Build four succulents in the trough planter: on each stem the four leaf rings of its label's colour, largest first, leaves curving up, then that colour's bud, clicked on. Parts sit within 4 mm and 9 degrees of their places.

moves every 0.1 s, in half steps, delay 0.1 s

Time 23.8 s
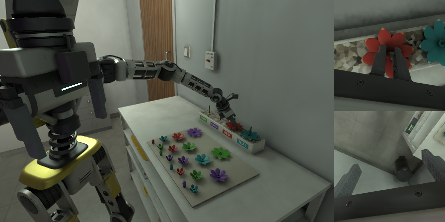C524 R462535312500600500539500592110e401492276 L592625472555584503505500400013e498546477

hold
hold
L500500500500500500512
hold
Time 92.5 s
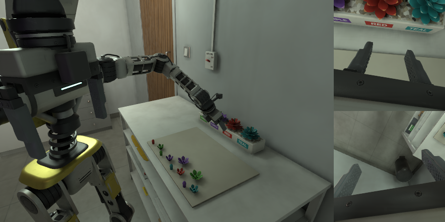C524 R462535312500600500539500592110e401491276 L561617451552583519534500406059e490538489

L408518435499494502500
L408518435499494502500e515506481
L408518433500492500500
L410518434500492500500
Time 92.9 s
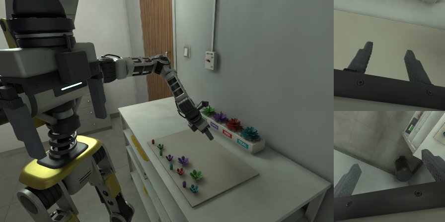C524 R462535312500600500539500592110e401492276 L541621437550584521539500408059e493540485

L410518434499492502500
L410518436499492502500
L415518439500494500500e530526442
L424520446500494500500e528528437
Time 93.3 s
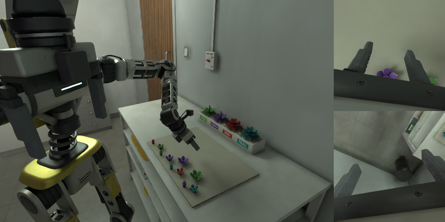C524 R462534312500600500539500592110e401492276 L522625423549584524544500410059e499546474

L445526460
L470534479
L489528493500498500500
L496514499
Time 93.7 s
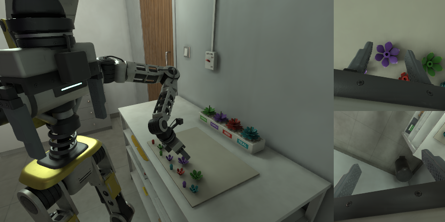C524 R462535312500600500539500592110e401492276 L514630418549584525545500411059e502551467

hold
L502500501
hold
L502508501
